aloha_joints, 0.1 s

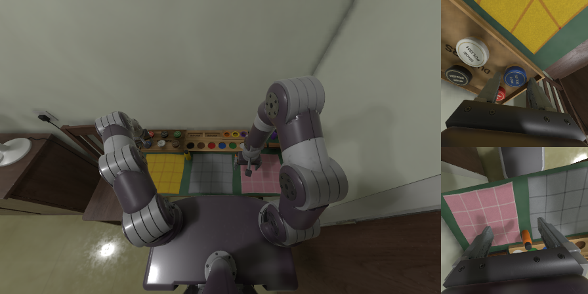R joints -13 19 29 122 0 9 13, 326 -126 152, 0 0 -100, 0 100 0, 94. L joints 31 66 15 61 -1 25 0, 538 474 52, 20 12 -97, -51 86 1, 57. Torso joints 784. Base. Head 0 58. Camera 12 2 845, 53 0 -85, 0 -100 0
[0.536, 1.153, 0.263, 1.057, -0.009, 0.430, 0.002, 0.61, -0.229, 0.330, 0.512, 2.134, -0.006, 0.166, 0.235, 1.00, 0.784, 0.000, 0.000, 0.000, 0.002, 1.010]

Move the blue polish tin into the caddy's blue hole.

[0.537, 1.182, 0.262, 1.036, -0.009, 0.422, 0.000, 0.61, -0.229, 0.330, 0.512, 2.135, -0.006, 0.165, 0.236, 1.00, 0.784, 0.000, 0.000, 0.000, 0.002, 1.010]
